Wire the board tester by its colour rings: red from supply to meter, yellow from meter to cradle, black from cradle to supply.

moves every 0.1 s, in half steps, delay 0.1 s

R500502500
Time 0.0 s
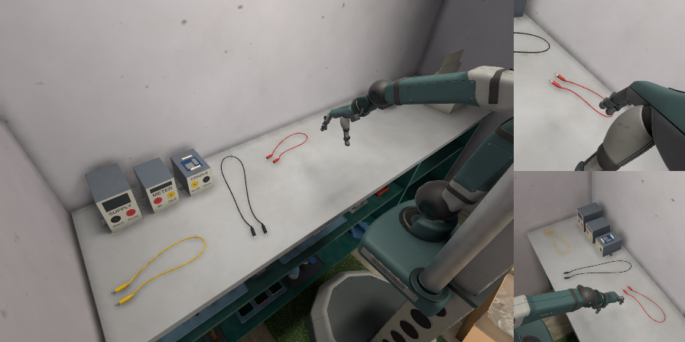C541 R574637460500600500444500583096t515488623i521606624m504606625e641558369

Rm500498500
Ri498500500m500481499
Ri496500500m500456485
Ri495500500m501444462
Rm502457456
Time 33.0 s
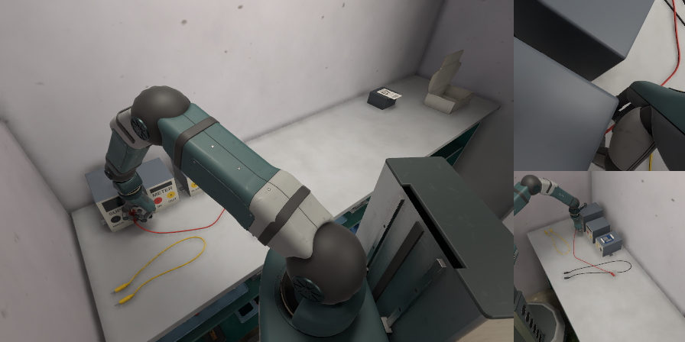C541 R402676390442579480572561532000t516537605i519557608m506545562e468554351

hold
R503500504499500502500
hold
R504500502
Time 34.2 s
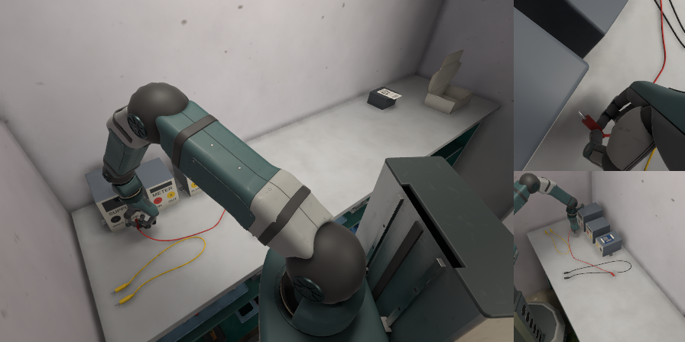C541 R409676381457584466579553532000t520536606i519556608m506545562e467554350

R517500477484490483500t500508497i502490492
R516502479486492484500
R509502487491496491500
hold
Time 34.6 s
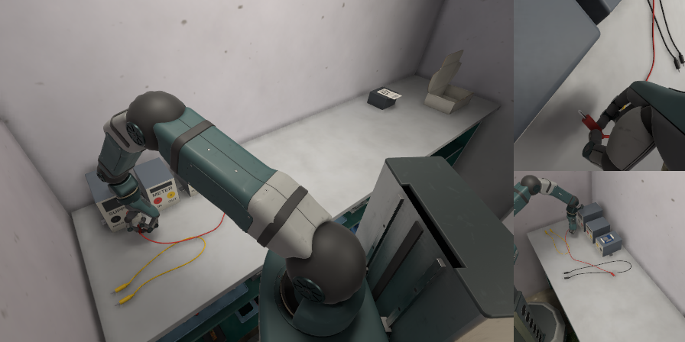C541 R412676377469584456582547532000t520536606i518557608m506545562e465558350

hold
hold
hold
R500500500
R488498510
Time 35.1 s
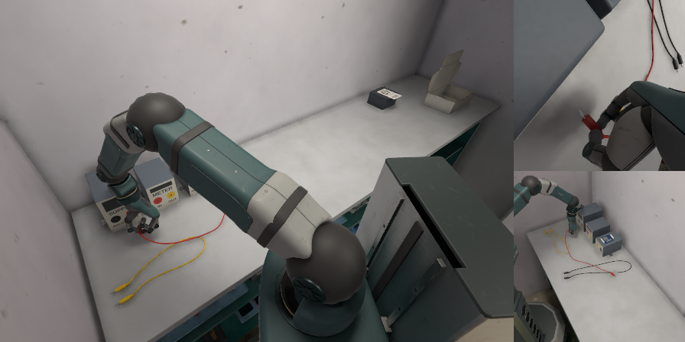C541 R412676377469584456582547532000t520536606i519557608m506545562e465558350

R475498521500502500500
R470498527
R472498528
R477498522499502502500
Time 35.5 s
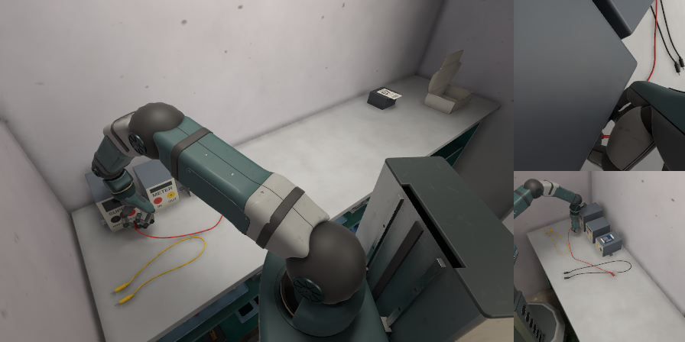C541 R407675382469584456583547531000t520536606i519557608m506545562e464563352

R484498517
R489500512
R493502512
R494502511501502503500
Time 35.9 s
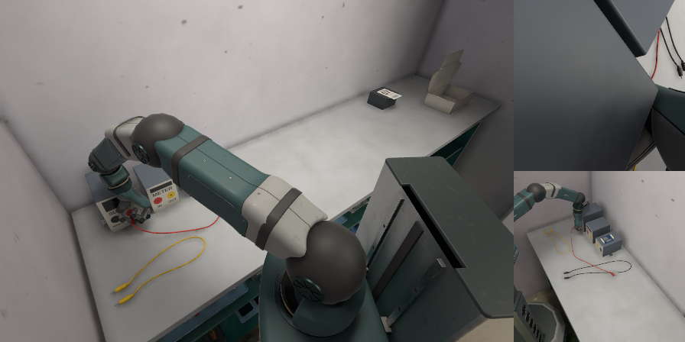C541 R403675387469584456583547530000t520536606i519557608m506545562e463569353

R497502505
R499500502503502506500
R501500503508502511500t499510495i503487491m500500501
R504502502509502516500t500513494i504485490
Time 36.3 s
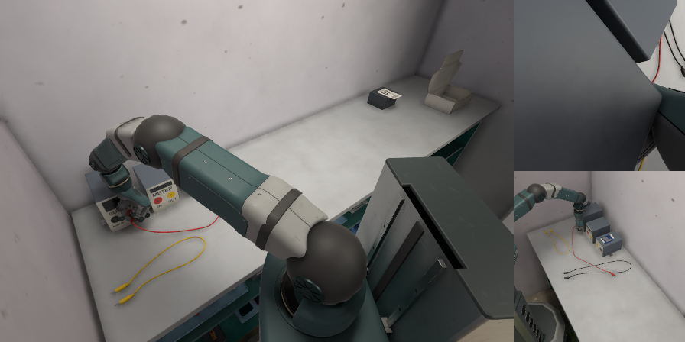C541 R402675388464584459581549531000t519536606i518557608m506545562e464568353

R505502503512502520500t501515492i504483488
R504502505514502521500t501517491i504482486
R504502505513502523500t502518489i505480484
R504502505515502524500t502519489i505479483
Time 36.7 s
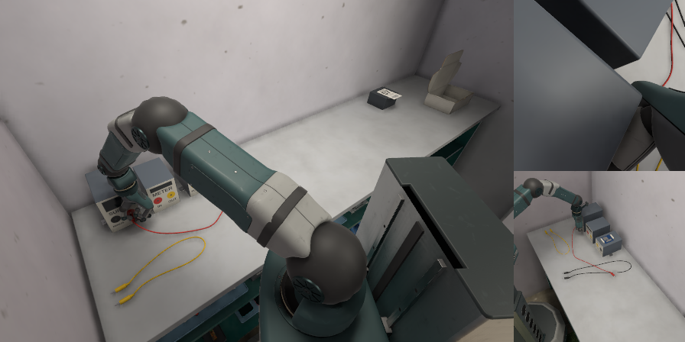C541 R402676389452582468574557536000t518537606i519557608m506545562e466559352

R506502506515502524500
R507502508514502521500
R507500508510502519500
R505500507507500513500
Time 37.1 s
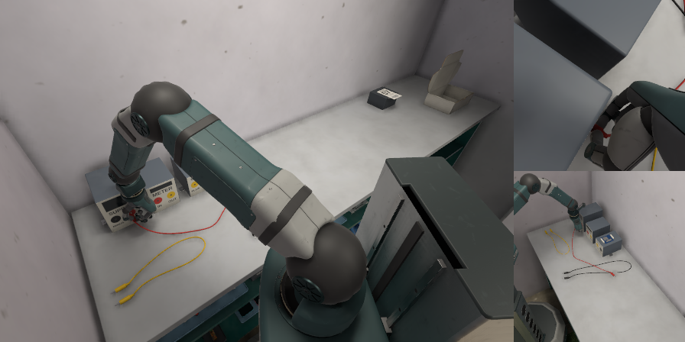C541 R402676390442578477567562541000t518537606i519557608m506545562e468554351

hold
hold
R505498507
hold
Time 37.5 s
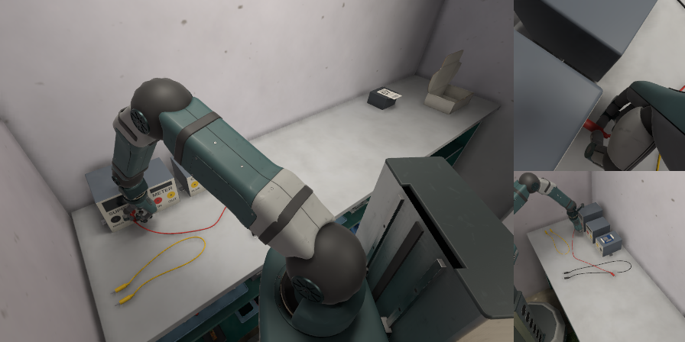C541 R402676390439576478565563542000t518537606i519557608m506545562e469552351

hold
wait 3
R501498512
R495498518
R493498521
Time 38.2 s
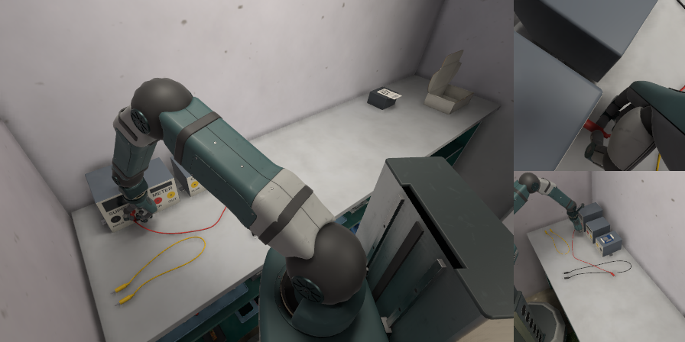C541 R402676391439576478565563542000t518537606i519557608m506545562e469553351

R493500521
R491498522
R490498524
R491498522t506519487i505480485
